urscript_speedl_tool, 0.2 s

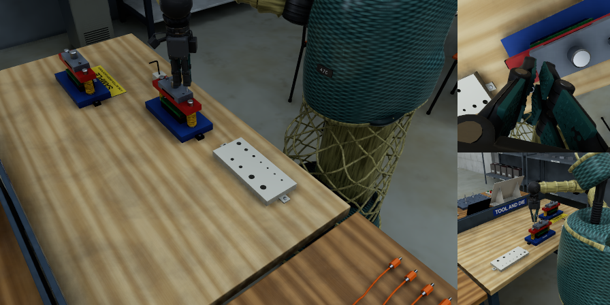R -133 624 1024, 0 100 0, 6 0 100, 8. Base. Camera 1632, 1 67 74, 100 -1 0

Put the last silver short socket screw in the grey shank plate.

speedl(in_tool([0.065, 0.051, -0.001, 0.02, -0.02, -0.03]), a=5)
rq_move(255)
set_base([0.000, 0.000, 0.00])
